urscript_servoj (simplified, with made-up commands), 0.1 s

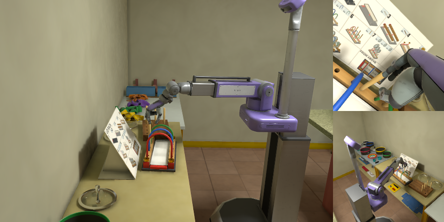R joints -19 94 128 -13 -59 23, 736 210 1050, 0 0 -100, 100 -1 0, 22, tips 15 29 121, 23 66 123, 6 67 123, -8 31 76, -18 32 68. Torso joints 707. Base. Camera 726 1979 1659, -4 -96 -29, -100 3 2
servoj([-0.3281, 1.6417, 0.128, -0.2346, -1.0358, 0.3962])
rq_move(194)
set_thumb([0.015, 0.029, 0.121])
set_index([0.023, 0.066, 0.123])
set_middle([0.006, 0.067, 0.123])
set_ring([-0.008, 0.031, 0.076])
set_little([-0.018, 0.032, 0.068])
set_torso([0.707])
set_base([0.000, 0.000, 0.0000])

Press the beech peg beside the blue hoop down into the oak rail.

servoj([-0.3276, 1.6148, 0.128, -0.2386, -1.0125, 0.4023])
rq_move(193)
set_index([0.024, 0.067, 0.122])
set_ring([-0.008, 0.031, 0.077])
set_little([-0.018, 0.033, 0.070])
